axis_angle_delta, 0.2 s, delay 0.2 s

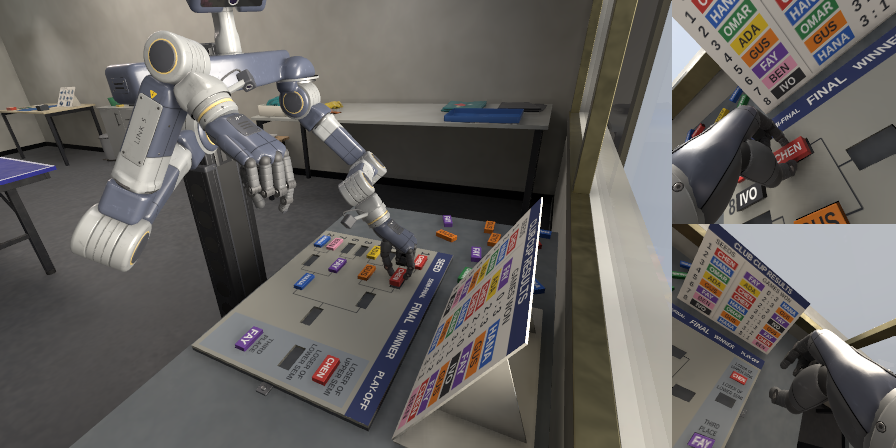R 400 -351 334, 0 0 -100, 100 -1 0, 17, tips 15 24 124, 15 69 125, 7 43 74, -10 40 66, -22 39 60. L 488 -28 24, 0 0 -100, -100 0 0, 11, tips 15 -29 124, 15 -65 125, 7 -45 62, -10 -43 56, -22 -42 51. Base. Camera 756 -749 546, -47 77 -44, 87 49 -7

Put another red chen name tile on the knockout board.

right position: 0.0 0.0 0.0; rotation: -0.92 0.36 0.15 0.1; gripper: 1.7; thumb: 0.0 0.1 0.0; index: 0.1 -0.1 0.0; middle: 0.0 0.0 0.0; ring: 0.0 0.0 0.0; little: 0.0 0.0 0.0
left position: 0.0 -0.1 -0.3; rotation: -0.93 -0.37 0.00 0.4; gripper: 0.0; thumb: 0.1 -1.0 -0.3; index: 0.1 1.1 -0.3; middle: 0.0 0.0 0.1; ring: 0.0 0.0 0.0; little: 0.0 0.0 0.0
base: 0.0 0.0 0.0
